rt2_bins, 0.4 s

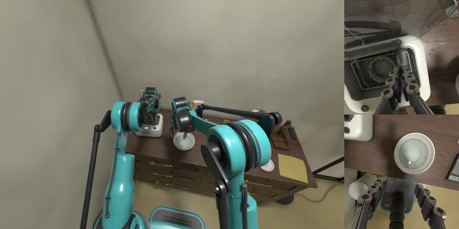R 533 74 221, 0 0 -100, 0 -100 0, 60. L 694 272 122, 0 0 -100, 10 -99 0, 2. Camera 53 17 968, 64 13 -76, 19 -98 0

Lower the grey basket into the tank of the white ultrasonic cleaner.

0 128 128 128 128 128 128 122 128 128 128 128 128 128 228
